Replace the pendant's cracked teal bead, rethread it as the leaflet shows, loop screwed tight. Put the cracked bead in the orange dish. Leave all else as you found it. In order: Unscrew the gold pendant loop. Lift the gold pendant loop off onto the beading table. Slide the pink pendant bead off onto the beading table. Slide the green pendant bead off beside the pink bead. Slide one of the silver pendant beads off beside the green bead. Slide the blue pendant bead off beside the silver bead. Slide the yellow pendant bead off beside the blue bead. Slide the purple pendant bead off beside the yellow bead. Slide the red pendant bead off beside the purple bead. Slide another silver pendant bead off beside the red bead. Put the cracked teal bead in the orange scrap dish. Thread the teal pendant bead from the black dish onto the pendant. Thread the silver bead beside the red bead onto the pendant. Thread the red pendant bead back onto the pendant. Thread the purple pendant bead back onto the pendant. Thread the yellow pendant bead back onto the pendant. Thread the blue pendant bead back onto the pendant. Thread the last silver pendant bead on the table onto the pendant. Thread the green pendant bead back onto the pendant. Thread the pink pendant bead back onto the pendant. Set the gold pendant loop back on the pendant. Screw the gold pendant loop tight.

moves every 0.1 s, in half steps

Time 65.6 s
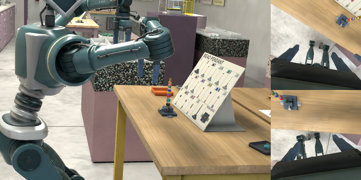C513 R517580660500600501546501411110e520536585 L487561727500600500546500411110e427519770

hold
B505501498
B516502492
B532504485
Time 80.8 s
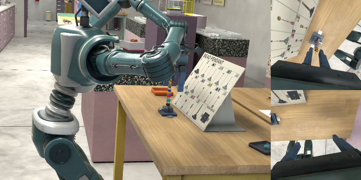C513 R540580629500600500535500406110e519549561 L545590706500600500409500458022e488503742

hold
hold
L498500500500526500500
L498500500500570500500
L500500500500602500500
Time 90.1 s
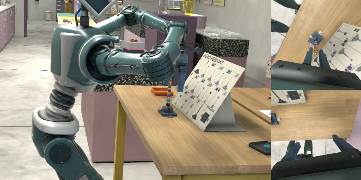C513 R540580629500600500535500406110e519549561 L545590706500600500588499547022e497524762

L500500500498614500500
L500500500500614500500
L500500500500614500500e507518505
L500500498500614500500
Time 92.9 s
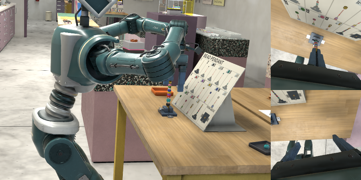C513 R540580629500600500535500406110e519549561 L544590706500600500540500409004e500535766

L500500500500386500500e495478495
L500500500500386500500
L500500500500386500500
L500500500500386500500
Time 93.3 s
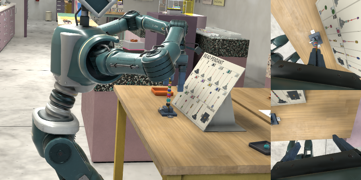C513 R540580629500600500535500406110e519549561 L544590706500600500594500467004e499531765

L500500500500386500500e492474491
L500500500500384500500
L500500500500386500500
L500500500500386500500
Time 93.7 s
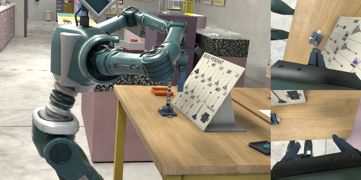C513 R540580629500600500535500406110e519549561 L544590706500600500588500547004e497526763

L502500500500386500500e491472485
L502500500500386500500
L502500500500386500500
L502500500500384500500
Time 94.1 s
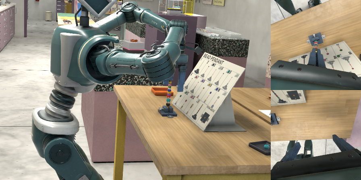C513 R540580629500600500535500406110e519549561 L544590706500600500526500597004e496521761

L502500500500384500500
L502500500500384500500e490468478
L502500500500386500500
L502500500500386500500
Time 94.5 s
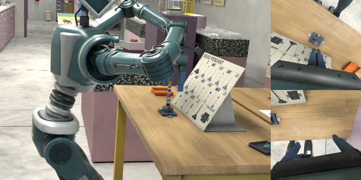C513 R540580629500600500535500406110e519549561 L544590706500600500446500584004e493514757

L502500502500386500500
L502500502500386500500
L502500502500386500500
L502500502500386500500e484468460
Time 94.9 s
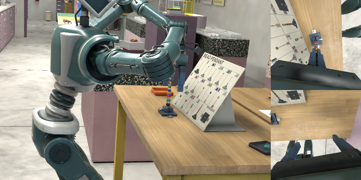C513 R540580629500600500535500406110e519549561 L544589705500600500402500519004e491509751

L502500502500384500500
L502500502500392500500
L502500502500432500500
L502500502500472500500
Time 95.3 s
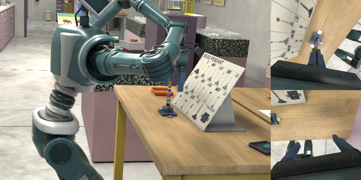C513 R540580629500600500535500406110e519549561 L544589705500600500409500459004e488503744

hold
hold
L502500502500502500518
hold
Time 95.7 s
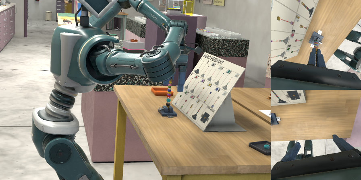C513 R540580629500600500535500406110e519549561 L545589706500600500409500458009e488503744

hold
hold
L500500498500508500500
L500500498500542500500
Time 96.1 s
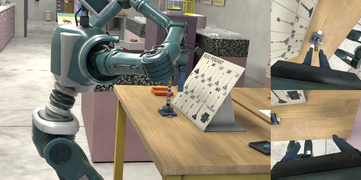C513 R540580629500600500535500406110e519549561 L545589705500600500407500463022e488504744

L500500500500578500500
L498502502500600500500
L498502500500606500500
L500500500500604500500
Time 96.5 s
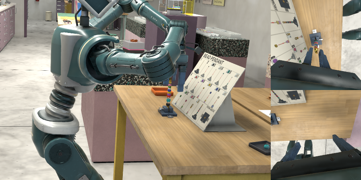C513 R540580629500600500535500406110e519549561 L544590706500600500405500532022e491508750

L500500500500604500500
L500500500500602500500
L500500498500602500500
L500500500500602500500
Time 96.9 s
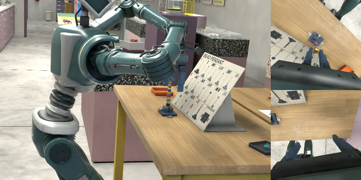C513 R540580629500600500535500406110e519549561 L545589705500600500452500587022e493514756

L500500500500604500500e509522517
L500500500500604500500
L500500498500604500500
L500500500500604500500
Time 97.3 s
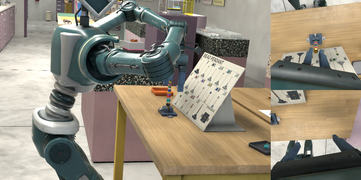C513 R540580629500600500535500406110e519549561 L545589706500600501524500597022e495519760

L500500500500596500500
L500500500500562500500
hold
L500500500498504500500
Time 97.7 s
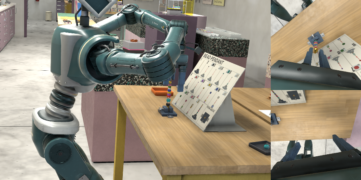C513 R540580629500600500535500406110e519549561 L545589706500600501558499582022e497523762

L500500500498500500478
hold
hold
hold
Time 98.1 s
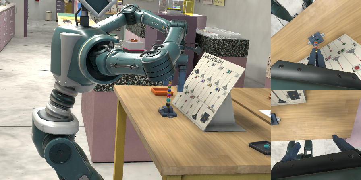C513 R540580629500600500535500406110e519549561 L545589705500600500558500581004e497523762

hold
hold
L500500500502492500500
L500500500502458500500e494484491
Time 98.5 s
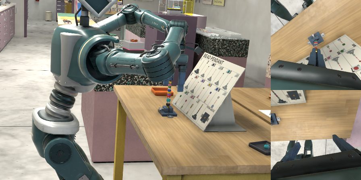C513 R540580629500600500535500406110e519549561 L545589705500600500554500584004e497523762

L500500500500422500500
L500500500500400500500
L500500500500398500500
L500500500500398500500e488470482
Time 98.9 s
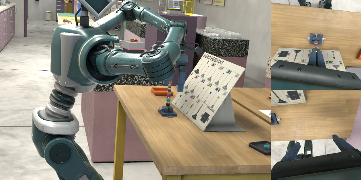C513 R540580629500600500535500406110e519549561 L545589706500600500487500599004e495518759

L500500500500396500500
L500500500500396500500
L500500500500396500500
L500500500500396500500
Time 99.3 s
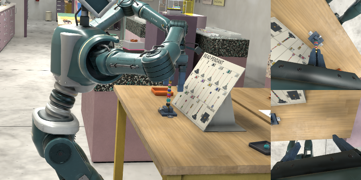C513 R540580629500600500535500406110e519549561 L544589706500600500423500564004e492512755

L500502500500396500500
L500500500500396500500
L502500500500398500500e487472464
L502500500500396500500
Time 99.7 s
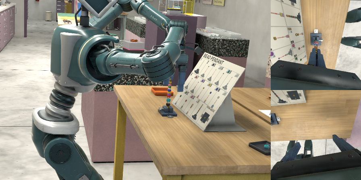C513 R540580629500600500535500406110e519549561 L544589706500600500400500495004e490507749

L502502500500402500500
L502500500500436500500
hold
hold
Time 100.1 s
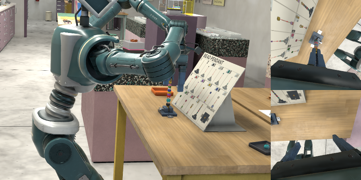C513 R540580629500600500535500406110e519549561 L544589706500600500409500459004e488504744

L502502500500500500500
hold
L502500500
L502496500
L502490500
hold
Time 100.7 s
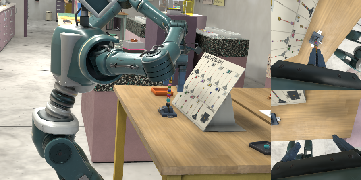C513 R540580629500600500535500406110e519549561 L545588705500600500409500458004e488504744

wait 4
L498500500
hold
hold
hold
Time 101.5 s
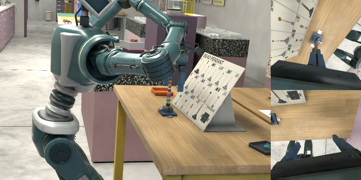C513 R540580629500600500535500406110e519549561 L544588706500600500409500459004e488503744

L499478506500510500500
L497458517500520500500
L491460549500524500500
L485480582500524500500
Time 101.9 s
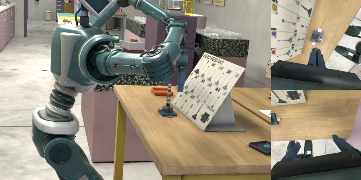C513 R540580629500600500535500406110e519549561 L544582710500600500405500469004e485502749

L482516599500524500500e473512584
L481544595500524500500e487534590
L484568585500524502500e498556594
L486578576500522500500e501570591
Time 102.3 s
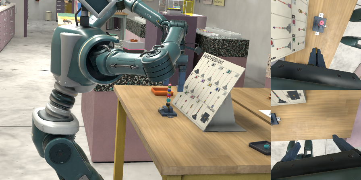C513 R540580629500600500535500406110e519549561 L540589729500600500401500486004e481508768

L486584574500522500500e498576586
L486584574500524500500e493578579
L488584574502524500500e487580572
L489582569502524500500e486568556
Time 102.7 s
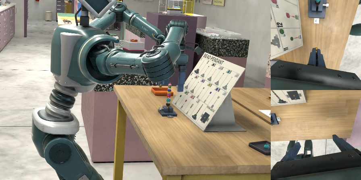C513 R540580629500600500535500406110e519549561 L537607745500600500400500503004e480524784

L490578555500524500500e489560541
L494568534500526500500e495556529
L497540515500536500500e499542518
L499514506500548500500
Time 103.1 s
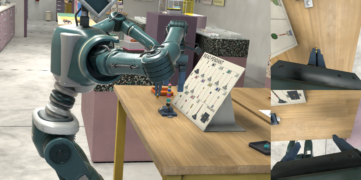C513 R540580629500600500535500406110e519549561 L535621753499600500403499524004e478536791

L502500500500556498500
L500504500500554500500
L500516500500534500500
L500528500
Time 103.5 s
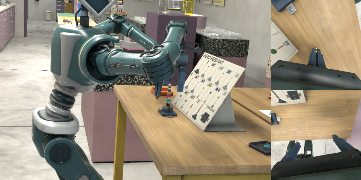C513 R540580629500600500535500406110e519549561 L535622753500600500417500556004e478538792

L500528500
L500518500
hold
hold
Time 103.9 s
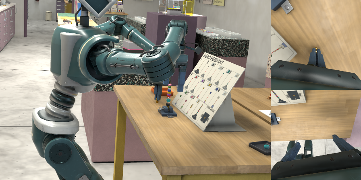C513 R540580629500600500535500406110e519549561 L536626753500600500417500556004e479540792

L498504500500500500520
hold
hold
hold
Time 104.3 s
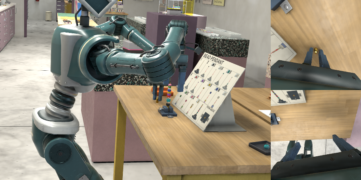C513 R540580629500600500535500406110e519549561 L535626753500600500417500556024e479540792

hold
hold
L500488498
L501470496
L503448485500510500500
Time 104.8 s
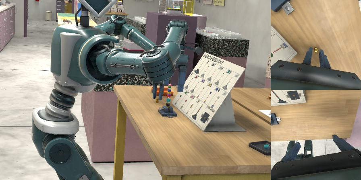C513 R540580629500600500535500406110e519549561 L535624753500600500417500556024e479539792

L506430468500524500500
L509420449500536500500
L510420437500540500500e518460468
L513424430500540500500
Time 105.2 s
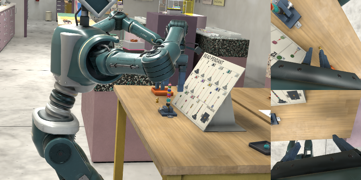C513 R540580629500600500535500406110e519549561 L537608744500600500432500573024e480532788

L513424428500540500500
L513424430500540502500
L513424430500538500500
L514430424500540500500
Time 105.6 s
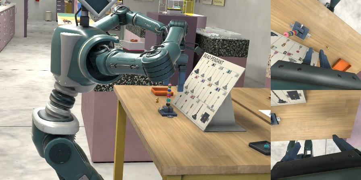C513 R540580629500600500535500406110e519549561 L540592729500600500455500589024e486525779

L515440418500540500500
L516458412500540500500
L515480410500538500500
L513504428500538500500
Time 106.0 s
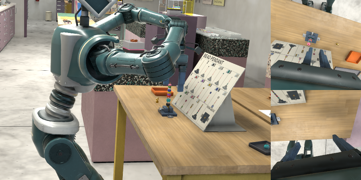C513 R540580629500600500535500406110e519549561 L543583711500600501483500598024e494523767

L509524460498538500500
L503526485498556500500e513518493
L500516498498586500500e507518505
L500504500500606498500
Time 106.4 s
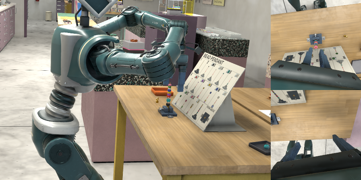C513 R540580629500600500535500406110e519549561 L544587706500600500525500597024e497526763

L500500500500614498500
L500500500500616500500
L500500500500616500500
L500500500500616500500
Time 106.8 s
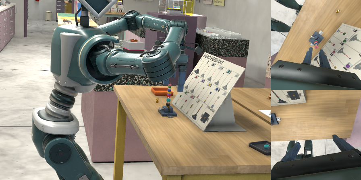C513 R540580629500600500535500406110e519549561 L544587705500600500588500548024e499531765

L500500500500616500500
L500500500500616500500e504514501
L500500500500616500500
L500500500500616500500
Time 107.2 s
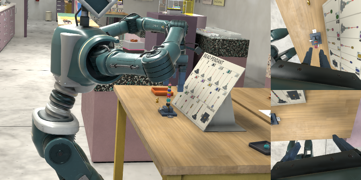C513 R540580629500600500535500406110e519549561 L544586705500600500594500466024e500535766

L500500500500616500500
L500500500500616500500
L500500500500614500500
L500500500500588500500
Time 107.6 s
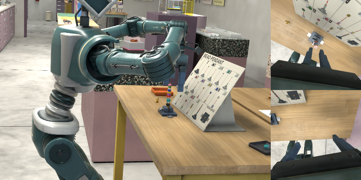C513 R540580629500600500535500406110e519549561 L544586705500600500539500408024e501539766

L500502500500548500500
L500500500
hold
hold
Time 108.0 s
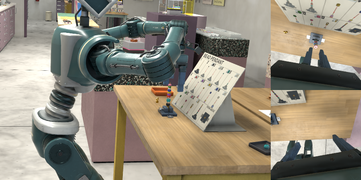C513 R540580629500600500535500406110e519549561 L544587706500600500519500402024e501540766

hold
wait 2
L500520500e500502502
L500536500
L500542502
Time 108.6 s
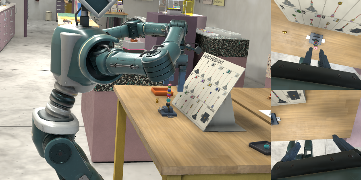C513 R540580629500600500535500406110e519549561 L544590705500600500519500402024e502541767

L500538502
L500522500
hold
L500500500
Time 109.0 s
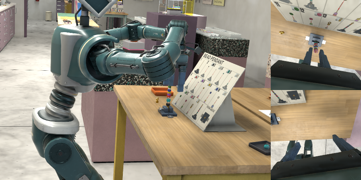C513 R540580629500600500535500406110e519549561 L544595706500600500519500402024e502544767

L500500500500500500486
hold
hold
hold
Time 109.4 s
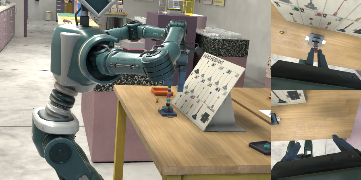C513 R540580629500600500535500406110e519549561 L544595706500600500519500402013e502544767

hold
L500500500500500500496
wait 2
L500472500
L499444504
L488428521
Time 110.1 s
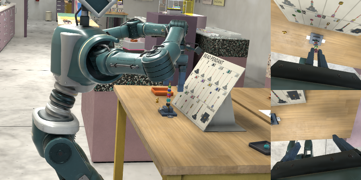C513 R540580629500600500535500406110e519549561 L544588706500600500519500402013e501541767

L474434546
L459470571
L451516583
L454558578
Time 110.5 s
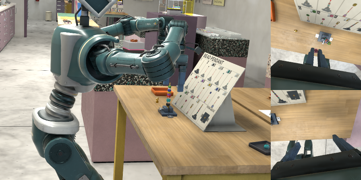C513 R540580629500600500535500406110e519549561 L535585721501600500519500402013e493539779

L460586567e453542564
L466596557e457546553
L468600555e454546549
L470598555
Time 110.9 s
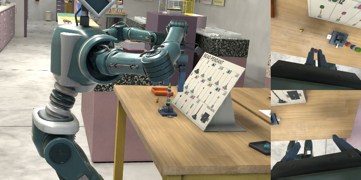C513 R540580629500600500535500406110e519549561 L528605733500600500519500402013e483549791

L469600553
L477590539
L484580525
L492562512
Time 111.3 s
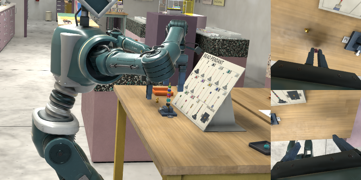C513 R540580629500600500535500406110e519549561 L524623740500600500519500402013e476558797

L497546505
L500528502
L500514500
hold
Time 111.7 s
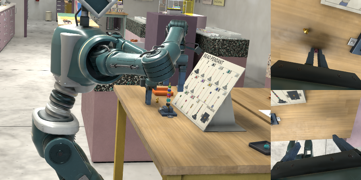C513 R540580629500600500535500406110e519549561 L523628741500600500519500402013e476562797

L500502500
hold
hold
L500500500500500500511
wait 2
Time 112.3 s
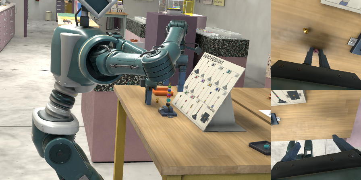C513 R540580629500600500535500406110e519549561 L523628741500600500519500402024e476562797

hold
L502490500
L502468500
L505442493
